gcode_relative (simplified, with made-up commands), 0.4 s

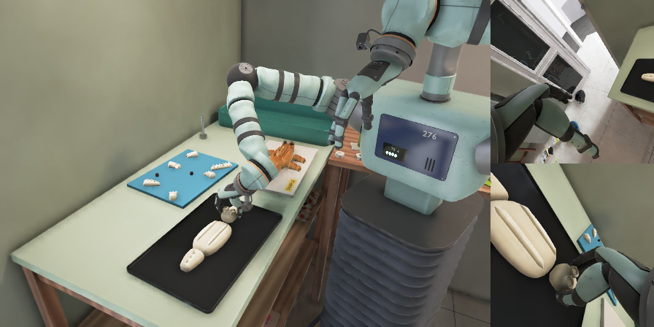R 438 -317 900, -19 -7 -98, 34 -94 0, 36, tips 12 13 104, 18 64 106, 3 61 105. L 467 26 1266, 0 0 -100, -100 0 0, 81, tips 13 10 103, 18 -89 104, 3 -90 105. Base. Camera 936 278 1474, -60 -65 -47, -74 67 2

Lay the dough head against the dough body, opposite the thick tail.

T1 G91 G1 X-0.4 Y-0.4 Z-20.2 A0.1 B0.2 C0.0 S21.5
T2 G91 G1 X0.0 Y-0.3 Z0.0
